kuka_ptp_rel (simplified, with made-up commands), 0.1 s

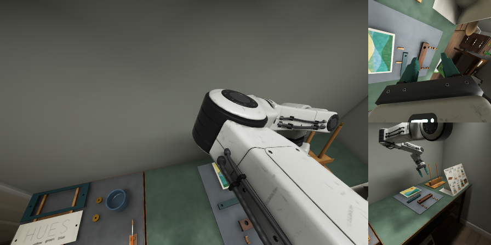R joints -25 84 109 99 67 70 -22, 736 -192 221, -46 -21 -86, -57 -67 47, 57. Torso joints 600. Base. Camera 522 195 721, 68 0 -73, 1 -100 0

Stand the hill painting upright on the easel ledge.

PTP_REL {A1 -3.61, A2 -2.50, A3 0.44, A4 -0.13, A5 0.87, A6 -4.46, A7 -0.40}
